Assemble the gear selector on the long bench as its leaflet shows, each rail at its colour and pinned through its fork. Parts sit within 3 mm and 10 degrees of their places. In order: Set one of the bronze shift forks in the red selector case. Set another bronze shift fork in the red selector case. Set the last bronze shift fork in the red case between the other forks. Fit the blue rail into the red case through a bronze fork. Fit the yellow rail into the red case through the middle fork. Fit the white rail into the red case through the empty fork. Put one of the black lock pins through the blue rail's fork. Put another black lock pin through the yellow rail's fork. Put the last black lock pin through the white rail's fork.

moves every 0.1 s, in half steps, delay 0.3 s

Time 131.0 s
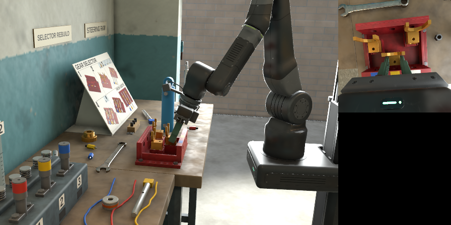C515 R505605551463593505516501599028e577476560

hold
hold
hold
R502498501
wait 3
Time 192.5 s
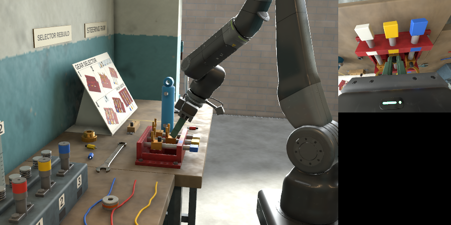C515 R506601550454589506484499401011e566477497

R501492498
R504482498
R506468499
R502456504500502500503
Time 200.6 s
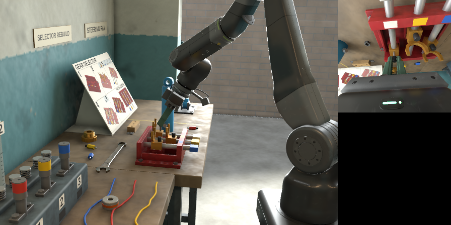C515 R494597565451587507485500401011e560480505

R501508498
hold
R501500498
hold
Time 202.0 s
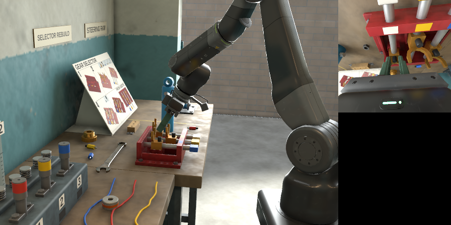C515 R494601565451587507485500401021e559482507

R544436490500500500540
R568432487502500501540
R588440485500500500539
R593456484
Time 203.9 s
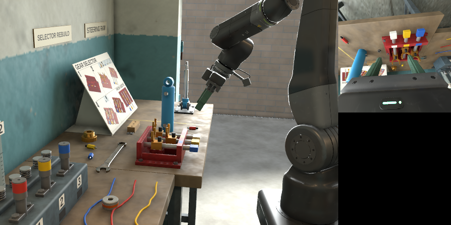C515 R526578560451587507485500401070e584472486

hold
hold
hold
hold
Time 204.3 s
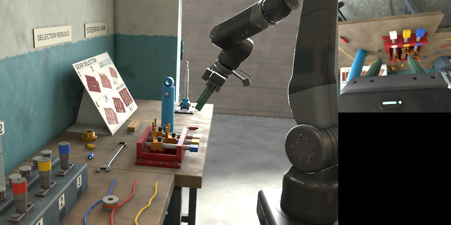C515 R526578560451587507485500401070e584472486

hold
hold
hold
hold
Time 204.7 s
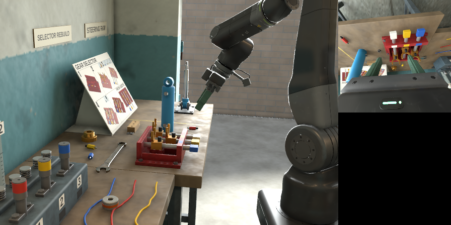C515 R526578560451587507485500401070e584472486

done
